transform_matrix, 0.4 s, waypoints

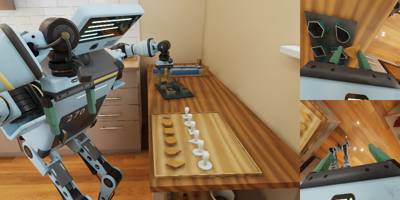R 378 -261 296, 0 0 -100, 0 -100 0, 110. L 201 622 128, 0 0 -100, -78 -63 0, 47. Base. Camera 784 -570 549, -46 79 -40, 87 50 -2
right matrix: 1.000 -0.001 0.000 0.378 -0.001 -1.000 0.001 -0.261 0.000 -0.001 -1.000 0.296; gripper: 0.110
left matrix: 0.631 -0.775 -0.001 0.201 -0.775 -0.631 0.005 0.622 -0.005 -0.002 -1.000 0.128; gripper: 0.047
base: 0.000 0.000 0.000

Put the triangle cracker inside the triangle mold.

left matrix: 0.674 -0.739 -0.012 0.120 -0.739 -0.674 0.007 0.750 -0.014 0.004 -1.000 0.124; gripper: 0.045
